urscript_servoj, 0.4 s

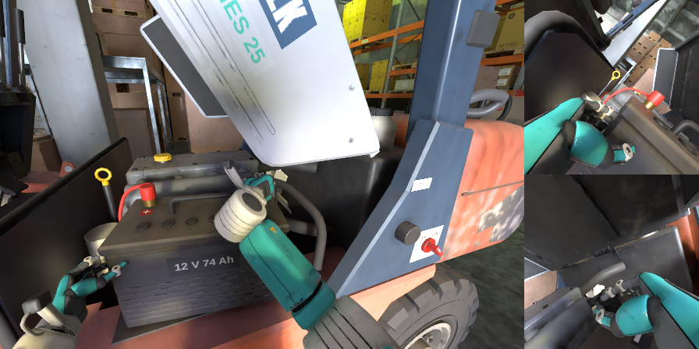R joints 74 10 -31 73 -33 -70 131, 578 -158 226, 98 9 -17, 11 -99 13, 14, tips 11 21 80, 14 37 83, -1 54 84, -9 71 80, -19 68 68. L joints 39 27 -25 107 -6 -32 133, 496 101 149, 66 -75 9, -75 -66 1, 34, tips 11 -8 82, 14 -51 83, 3 -53 83, -8 -52 80, -18 -46 72. Torso joints 157. Head -20 20. Camera 160 -29 394, 88 -32 -34, -34 -94 0
servoj([1.2870, 0.1728, -0.5393, 1.2816, -0.5694, -1.2207, 2.2778]) # right
rq_move(198) # right
set_thumb([0.011, 0.021, 0.080]) # right
set_index([0.014, 0.037, 0.083]) # right
set_middle([-0.001, 0.054, 0.084]) # right
set_ring([-0.009, 0.071, 0.080]) # right
set_little([-0.019, 0.068, 0.068]) # right
servoj([0.6848, 0.4789, -0.4334, 1.8605, -0.0992, -0.5551, 2.3143]) # left
rq_move(119) # left
set_thumb([0.011, -0.008, 0.082]) # left
set_index([0.014, -0.051, 0.083]) # left
set_middle([0.003, -0.053, 0.083]) # left
set_ring([-0.008, -0.052, 0.080]) # left
set_little([-0.018, -0.046, 0.072]) # left
set_torso([0.157])
set_head([-0.3504, 0.3484])

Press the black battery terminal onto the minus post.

servoj([1.2582, 0.1761, -0.5399, 1.2719, -0.5735, -1.2088, 2.2985]) # right
rq_move(255) # right
set_thumb([0.012, 0.027, 0.077]) # right
set_index([0.012, 0.029, 0.080]) # right
set_middle([0.000, 0.045, 0.083]) # right
set_ring([-0.008, 0.071, 0.080]) # right
set_little([-0.018, 0.069, 0.067]) # right
servoj([0.6958, 0.4638, -0.4404, 1.8506, -0.1067, -0.5618, 2.3103]) # left
rq_move(177) # left
set_thumb([0.009, -0.022, 0.080]) # left
set_index([0.015, -0.044, 0.082]) # left
set_middle([0.003, -0.048, 0.082]) # left
set_torso([0.156])
set_head([-0.3507, 0.3495])
